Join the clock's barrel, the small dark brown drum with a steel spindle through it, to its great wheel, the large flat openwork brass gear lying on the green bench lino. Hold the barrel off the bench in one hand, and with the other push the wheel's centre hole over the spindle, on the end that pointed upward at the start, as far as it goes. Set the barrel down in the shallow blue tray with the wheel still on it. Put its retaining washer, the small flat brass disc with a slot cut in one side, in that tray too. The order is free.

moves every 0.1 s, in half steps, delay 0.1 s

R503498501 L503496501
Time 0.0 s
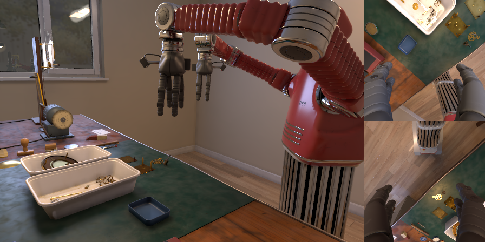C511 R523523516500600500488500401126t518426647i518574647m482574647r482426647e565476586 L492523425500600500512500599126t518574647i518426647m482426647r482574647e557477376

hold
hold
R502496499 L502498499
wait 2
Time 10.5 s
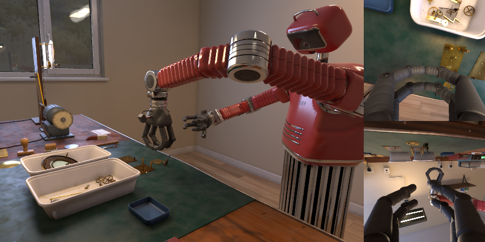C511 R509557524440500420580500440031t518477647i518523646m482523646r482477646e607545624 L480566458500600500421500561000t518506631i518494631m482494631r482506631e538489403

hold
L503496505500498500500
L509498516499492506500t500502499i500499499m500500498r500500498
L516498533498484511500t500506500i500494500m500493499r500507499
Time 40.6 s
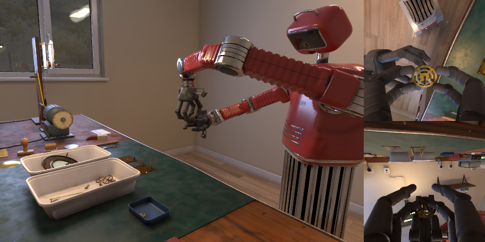C511 R509557524440500420580500440031t518477647i518523646m482514644r482488643e607545624 L509550523507599510440512421036t519526630i518475630m482476630r482524630e538486442

Lt500500501i500501500m500501500r500499500
L502496499t500501500i500499500m500499500r500501500
hold
L502490499t500502500i500498500m500498500r500502500
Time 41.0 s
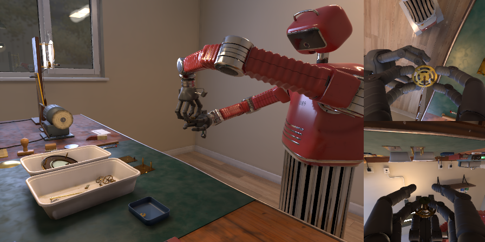C511 R509556524440500420580500440031t518477647i518523646m482514644r482488643e607545624 L509550523507599510440512421037t519527630i518474630m482475630r482525630e538486442

L502484499t500502500i500498500m500498500r500502500
Lt500503500i500497500m500496500r500504500
hold
Li500498500m500497500
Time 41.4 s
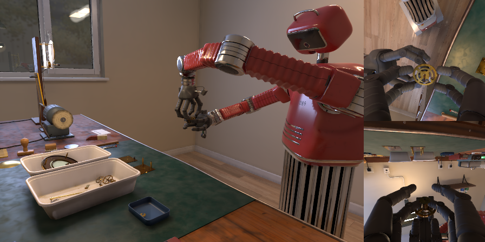C511 R509556524440500420580500440031t518477647i518523646m482514644r482488643e607545624 L509549523507599510440512421043t519530630i518471630m482472630r482528630e538485442

hold
L500496500t500496500i500502500m500502500r500498500
L493494505t500493500i500505500m500505500r500495500
L490494510
L486496512i500505500m500505500r500495500
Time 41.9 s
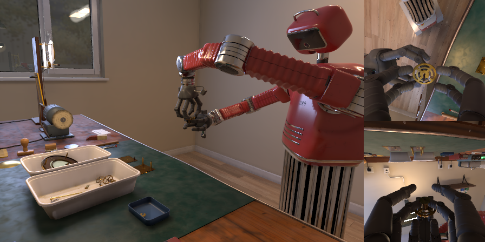C511 R509557524440500420580500440031t518477647i518523646m482514644r482488643e607545624 L508548524507599510440513421036t519525630i518474630m482474630r482526630e538485444

L486496512i500505500m500505500r500495500
L492496506t500499500i500505500m500505500r500495500
Lt500498500i500505500m500505500r500495500
Lt500497500i500505500m500505500r500495500
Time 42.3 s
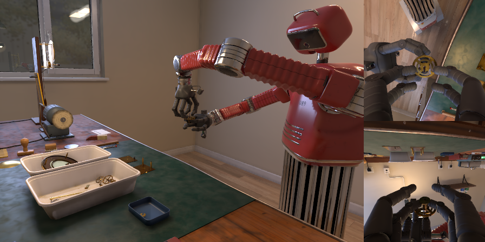C511 R509557524440500420580500440031t518477647i518523646m482514644r482488643e607545624 L505548526507599510440513421028t519523630i518479630m482479630r482520630e538486447

Lt500496500i500505500m500505500r500495500
Lt500496500i500505500m500505500r500495500
Lt500496500i500505500m500505500r500495500
Lt500496500i500505500m500505500r500495500
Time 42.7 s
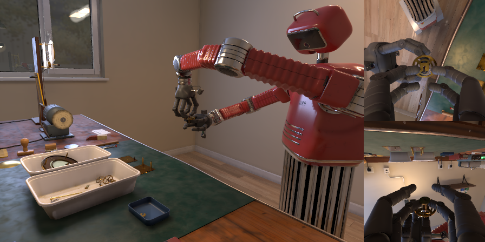C511 R509557524440500420580500440031t518477647i518523646m482514644r482488643e607545624 L505548526507599510440512421017t519518630i518485630m482485630r482514630e538486446

Lt500496500i500505500m500505500r500495500
Lt500496500i500505500m500505500r500495500
Lt500496500i500505500m500505500r500495500
Lt500496500i500505500m500505500r500495500
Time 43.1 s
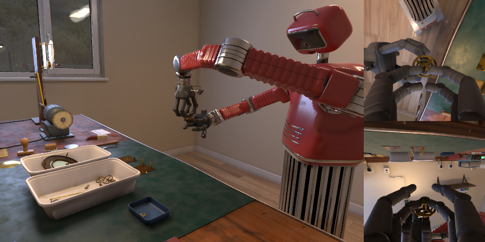C511 R509557524440500420580500440031t518477647i518523646m482514644r482488643e607545624 L505548526507599510440512421006t519513631i518491631m482491631r482509630e538486446

Lt500495500i500501500m500504500r500496500
Lt500495500i500499500
Lt500500499i500502499m500502499r500498499
Lt500499498i500508496m500506496r500494496
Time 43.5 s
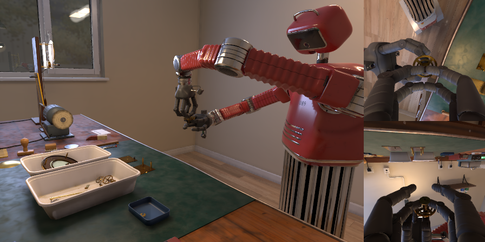C511 R509557524440500420580500440031t518477647i518523646m482514644r482488643e607545624 L505548526507599510440512421001t519508631i518491631m482493632r482506632e538486446

Lt500497497i500511494m500509494r500491494
Lt500495497i500510494m500510494r500490494
Lt500494497m500510494r500490494
hold
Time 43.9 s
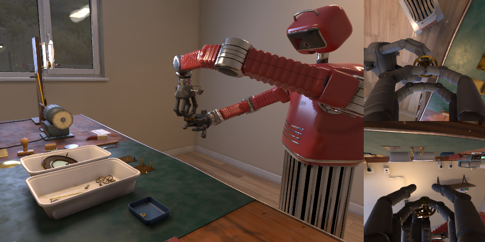C511 R509557524440500420580500440031t518477647i518523646m482514644r482488644e607545624 L505548526507599510440512421000t519509630i518494630m482494630r482506630e538486447

hold
Rm500494498r500506498 Li500510494
Rm500499500r500501500
Rt500499500m500501500r500499500
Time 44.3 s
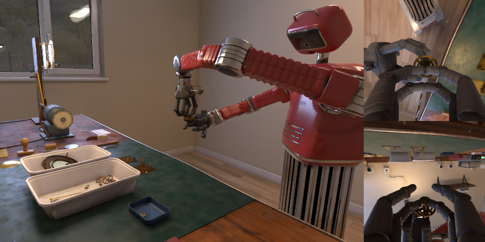C511 R509557524440500420580500440031t518477647i518523646m482514645r482487644e607545624 L505548526507599510440512421000t519509630i518494630m482494630r482506630e538486446

Ri500501500
Rt500498500i500502500m500501499r500499499
Rt500498500i500503500
Rt500497500i500504500m500503500r500497500
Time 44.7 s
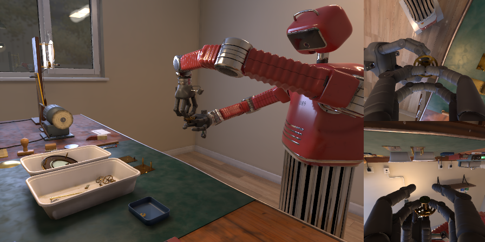C511 R509557524440500420580500440033t518475647i518524647m482516644r482486644e607545624 L505548525507599510440512421000t519509630i518494630m482494630r482506630e538486446

Rt500498500i500502500
Rm500506501r500493502
Rt500501500m500507502r500492502
Rt500501500m500507502r500493502 L495494489
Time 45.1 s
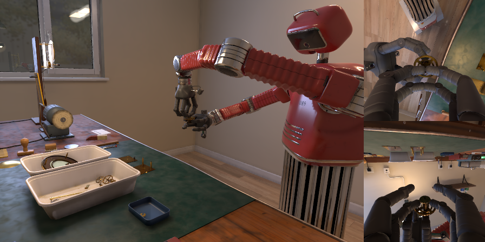C511 R509557524440500420580500440038t518473647i518527647m482520645r482481645e607545624 L505548525507599510440512421000t519509630i518494630m482494630r482506630e538486446

Rr500495501 L480490468
Rr500497501 L468492439500506500500
L463498414504516499500
Rm500501500 L469506402507526500500e489504410
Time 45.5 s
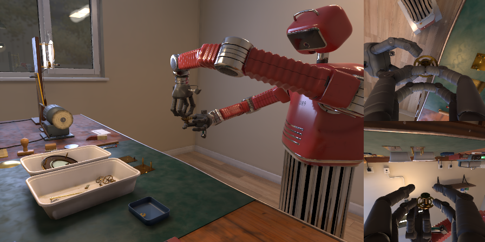C511 R509557524440500420580500440037t518474647i518527647m482525647r482475646e607545624 L500547517508599510438513423000t519509630i518494630m482494630r482506630e537487437

Rr500499500 L480512397509532499500
L486512398509536499500
L488510401510536500500
L487506404513534501500
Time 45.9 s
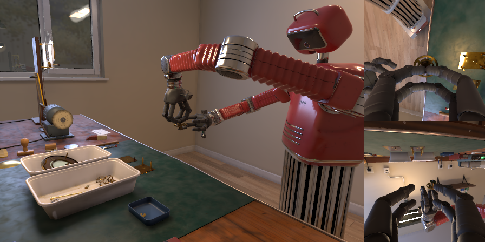C511 R509557524440500420580500440037t518474647i518527647m482526647r482474646e607545624 L495550495511598515421518441000t519509630i518494630m482494630r482506630e536490416

L489504406513534501500
L490504408510536500500
L489504413511536502500
L489504413513536501500
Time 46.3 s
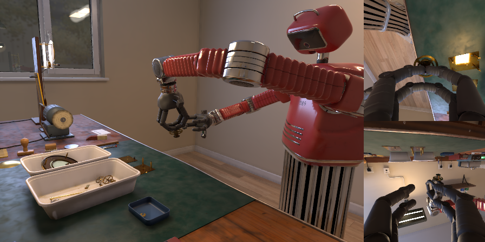C511 R509557524440500420580500440037t518474647i518527647m482526647r482474646e607545624 L492552475515597521409522465000t519509630i518494630m482494630r482506630e538494399

L489504413513534501500
L489502413512534504500
L490502415513534505500
L490502415515534504500
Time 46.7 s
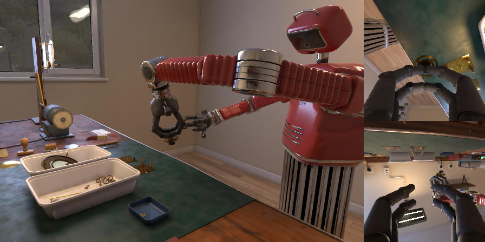C511 R509557524440500420580500440037t518474647i518527647m482526647r482474646e607545624 L490553456519595526403522492000t519509630i518494630m482494630r482506630e542499387

L487504411515534504500e520516459
L487504411515534504500e519510468
L487504411515534507500
L490508408515534507500
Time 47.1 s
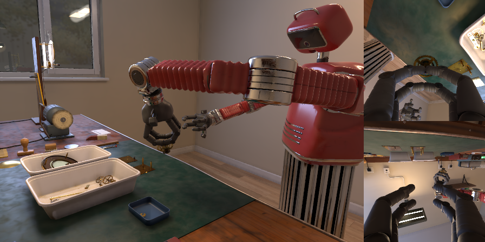C511 R509557524440500420580500440037t518474647i518527647m482526647r482474646e607545624 L487555438523592532403518518000t519509630i518494630m482494630r482506630e546503380

L487506404515534507500
L487512404515532507500
L488518401517532507500
L489530410516530509500
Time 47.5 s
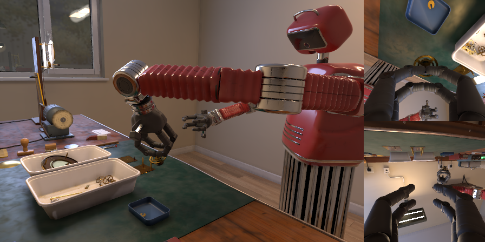C511 R509556524440500420580500440037t518474647i518527647m482526647r482474646e607545624 L484557417527589536410510543000t519509630i518494630m482494630r482506630e548507376

L492546428513528508500
L494550453509520506500
L497544478505512504500
L500528493
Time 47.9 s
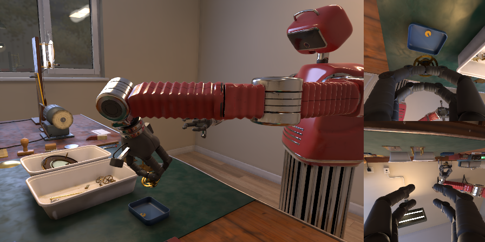C511 R509557524440500420580500440037t518474647i518527647m482526647r482474646e607545624 L482567404530587540419501558000t519509630i518494630m482494630r482506630e546513378

L501510497
hold
hold
hold
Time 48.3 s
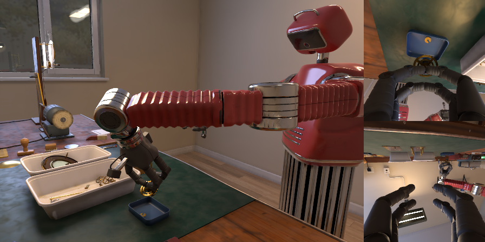C511 R509557524440500420580500440037t518474647i518527647m482526647r482474646e607545624 L481570403530587540420501559000t519509630i518494630m482494630r482506630e546514379

hold
L504514499506500498500
L504532499508500494500
L502542499508500494500
L500542500507500495500
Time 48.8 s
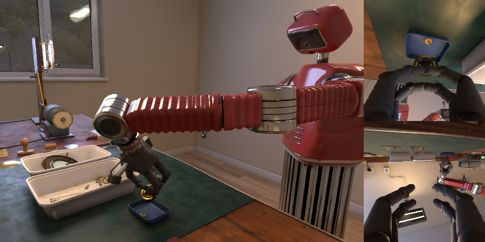C511 R509557524440500420580500440037t518474647i518527647m482526647r482474646e607545624 L482575403532585543420500559000t519509630i518494630m482494630r482506630e544518381

L502532499
L503520501
L502508499
hold
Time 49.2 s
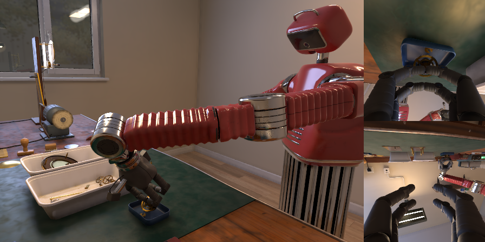C511 R509557524440500420580500440037t518474647i518527647m482526647r482474646e607545624 L482582403533583545420500559000t519509630i518494630m482494630r482506630e543521384

hold
hold
L503498501500498500500t500498498i500505497m500505497r500495497
L503498501499498498500t500500499i500501500m500501500r500499500
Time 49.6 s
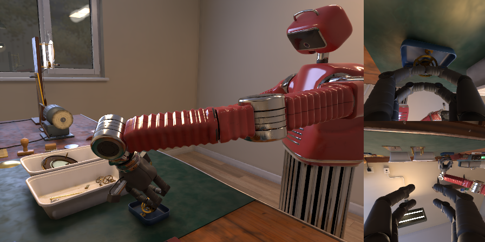C511 R509557524440500420580500440037t518474647i518527647m482526647r482474646e607545624 L482582403533583545419500559000t519509630i518494630m482494630r482506630e543521384

L500498500499498498500t500501500i500499500m500499500r500501500
hold
Lt500501500i500499499m500499499r500501499
L502492499t500502500i500499500
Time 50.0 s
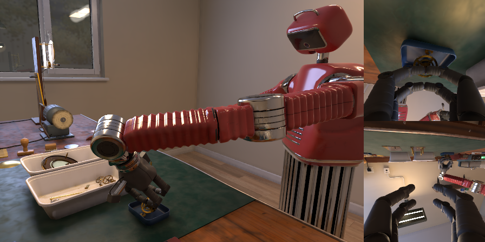C511 R509557524440500420580500440037t518474647i518527647m482526647r482474646e607545624 L482582403533583545419501558002t519510630i518493631m482493631r482507631e543521385

L497470492501502502500t500505500i500494500m500495500r500505500
L491444484501504502500t500508500i500490500m500491500r500510500
L490422482t500510501i500488500m500488500r500512500
L491414484t500511501i500488500m500488500r500513500
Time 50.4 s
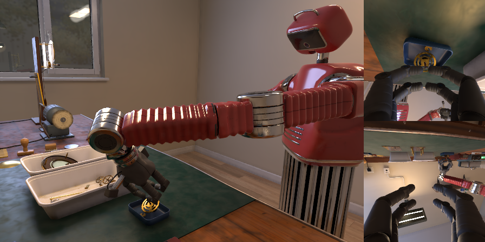C511 R509557524440500420580500440037t518474647i518527647m482526647r482474646e607545624 L480574401533583545420500560015t519517630i518486630m482486630r482514630e541516388

L496428491t500511501i500488500m500488500r500512500
L499450496500500500500t500510501i500488500m500488500r500512500
L501472497t500508503i500490502m500490502r500510502
L502488499t500504501
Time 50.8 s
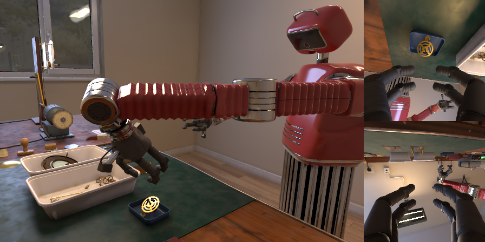C511 R509557524440500420580500440037t518474647i518527647m482526647r482474646e607545624 L479561399533583545420500560043t519531632i518471631m482472631r482528631e539511391

Li500497501r500503501
hold
Lm500499500
hold
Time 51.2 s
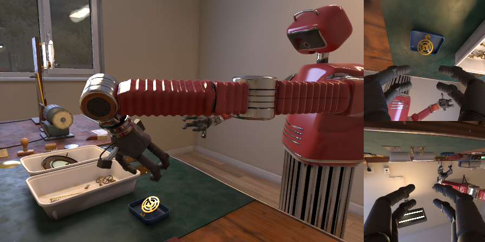C511 R509557524440500420580500440037t518474647i518527647m482526647r482474646e607545624 L479560399533583545420500560050t519533633i518467632m482468632r482533632e539511391

hold
hold
hold
hold
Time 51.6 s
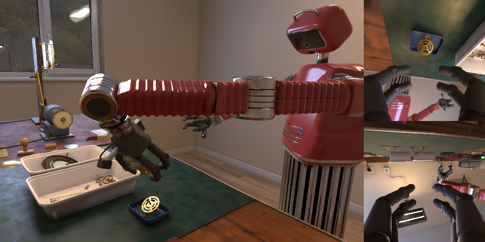C511 R509557524440500420580500440037t518474647i518527647m482526647r482474646e607545624 L479560399533583545420500560050t519533633i518467632m482467632r482533632e539511391

hold
hold
hold
hold
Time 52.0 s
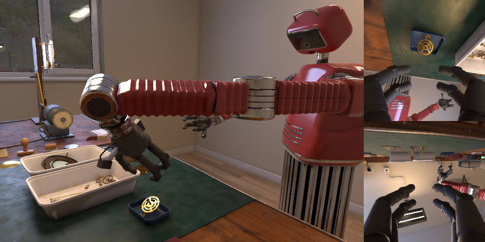C511 R509557524440500420580500440037t518474647i518527647m482526647r482474646e607545624 L479560399533583545420500560050t519533633i518467632m482467632r482533632e539511391

done
